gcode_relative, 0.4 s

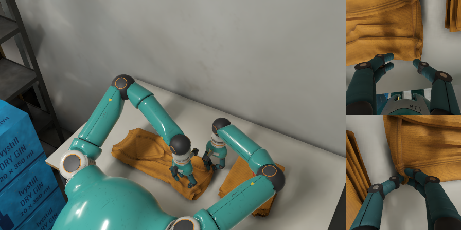R 513 -56 28, -9 8 -99, -1 100 9, 0, tips 0 -5 145, 12 10 147, -12 12 145. L 361 -23 78, 9 2 -100, -16 -99 -4, 40, tips 0 29 145, 12 -28 147, -12 -28 147. Camera -362 -589 1327, 55 46 -70, 60 -80 -5

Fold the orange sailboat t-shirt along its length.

T2 G91 G1 X-1.8 Y-13.3 Z-4.4 A0.2 B-0.4 C7.3 S40.4
